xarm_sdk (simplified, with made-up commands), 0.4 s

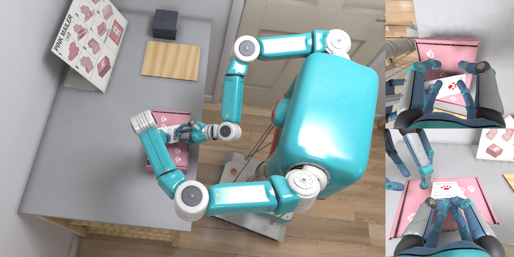R 466 140 979, 85 12 -52, -23 -80 -55, 0, tips 0 -5 121, 5 0 123, 0 6 122, -5 0 122. L 507 225 987, -19 -6 -98, 44 89 -14, 46, tips 0 30 123, 30 0 123, 0 -30 123, -30 0 123. Base. Camera 296 606 2115, 10 -40 -91, -94 -35 5
right.set_servo_cartesian([466.5, 139.6, 979.0, -133.5, -40.8, -50.5])
right.set_gripper_position(0)
right.move_thumb(0.0, -5.3, 121.2)
right.move_index(5.5, 0.0, 122.6)
right.move_middle(0.0, 5.7, 122.1)
right.move_ring(-5.1, 0.0, 122.4)
left.set_servo_cartesian([507.3, 225.1, 986.9, -172.2, -8.2, 152.3])
left.set_gripper_position(313)
left.move_thumb(0.0, 29.8, 122.8)
left.move_index(29.7, 0.0, 122.9)
left.move_middle(0.0, -30.0, 122.9)
left.move_ring(-29.6, 0.0, 122.7)
base.move(0.0, 0.0, 0.0)

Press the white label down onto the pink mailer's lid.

right.set_servo_cartesian([459.2, 137.2, 959.3, -134.7, -40.4, -49.7])
right.move_thumb(-1.0, 17.7, 103.1)
right.move_index(-33.5, 0.0, 74.6)
right.move_middle(-2.0, -30.3, 84.1)
right.move_ring(32.8, 0.0, 83.0)
left.set_servo_cartesian([524.8, 173.6, 966.9, -166.9, -13.5, 151.3])
left.set_gripper_position(316)
left.move_thumb(0.0, 30.0, 122.9)
left.move_index(30.0, 0.0, 122.7)
left.move_middle(0.0, -30.3, 122.7)
left.move_ring(-30.0, 0.0, 122.8)
